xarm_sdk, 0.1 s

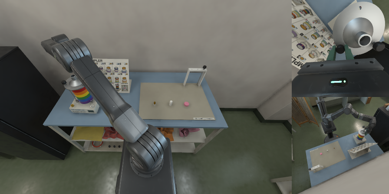R 588 502 1038, 0 0 -100, -85 52 0, 27. Base. Head 1 49. Camera -90 5 1571, 65 1 -76, 2 -100 0
arm.set_servo_cartesian([588.4, 501.7, 1037.5, -180.0, 0.1, -121.5])
arm.set_gripper_position(209)
base.move(0.0, 0.0, 0.0)
head.move(1.0, 49.2)

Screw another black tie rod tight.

arm.set_servo_cartesian([588.6, 501.8, 1038.3, -180.0, 0.0, -121.5])
arm.set_gripper_position(294)
base.move(0.0, 0.1, 0.0)
head.move(0.9, 49.2)
